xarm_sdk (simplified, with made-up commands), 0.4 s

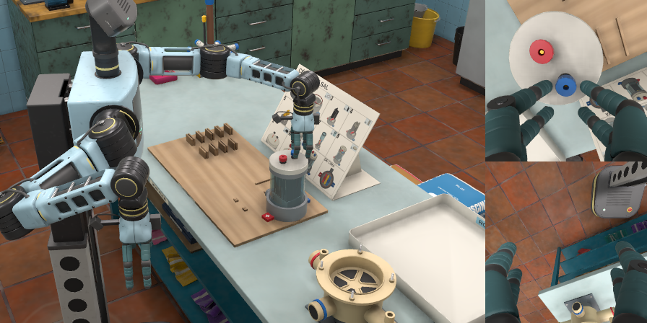R 132 -491 318, 0 0 -100, 0 100 0, 112, tips 19 -66 131, 19 66 131, -19 66 131, -19 -66 131. L 594 84 229, 0 0 -100, 5 100 0, 31, tips 19 24 131, 19 -24 131, -19 -23 131, -19 23 131. Base. Camera 248 -1570 1248, 8 84 -53, 100 -10 0
right.set_servo_cartesian([131.8, -490.7, 317.9, 179.9, -0.1, -180.0])
right.set_gripper_position(850)
right.move_thumb(18.6, -65.9, 131.1)
right.move_index(18.6, 65.7, 131.2)
right.move_middle(-18.6, 65.7, 131.2)
right.move_ring(-18.6, -65.8, 131.2)
left.set_servo_cartesian([593.6, 84.0, 228.7, -179.8, -0.3, 177.4])
left.set_gripper_position(235)
left.move_thumb(18.8, 23.6, 130.8)
left.move_index(18.6, -23.5, 131.2)
left.move_middle(-18.6, -23.3, 131.0)
left.move_ring(-18.6, 23.3, 131.0)
base.move(0.0, 0.0, 0.0)

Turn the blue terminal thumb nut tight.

right.set_servo_cartesian([131.8, -490.8, 317.9, 179.9, 0.0, -180.0])
right.move_thumb(18.6, -65.8, 131.2)
right.move_ring(-18.6, -65.7, 131.2)
left.set_servo_cartesian([590.2, 95.1, 228.7, -180.0, -0.3, 213.2])
left.move_thumb(18.8, 23.4, 130.7)
left.move_index(18.6, -24.2, 130.8)
left.move_middle(-18.6, -23.4, 130.6)
left.move_ring(-18.6, 23.4, 130.5)
base.move(-0.1, 0.2, 0.0)
